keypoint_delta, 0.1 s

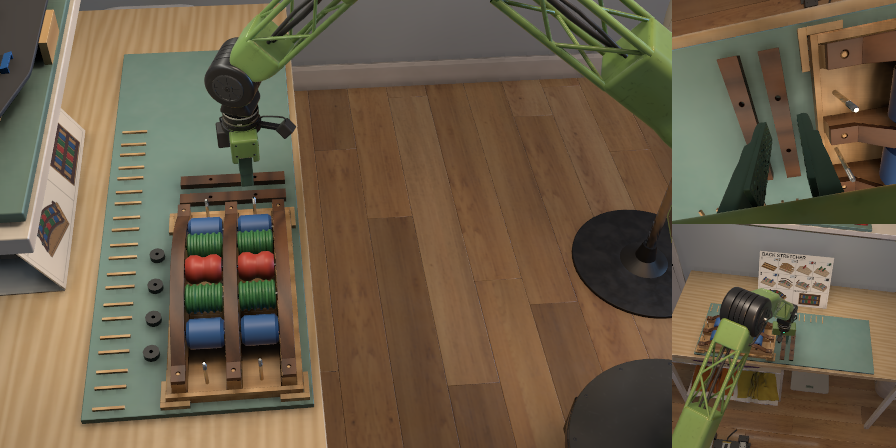R -151 1148 1188, 1 100 0, 17 0 -99, 28. Base. Camera 2001, 1 73 68, 100 -1 0

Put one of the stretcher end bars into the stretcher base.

R500523505502500500495501500 B500500500
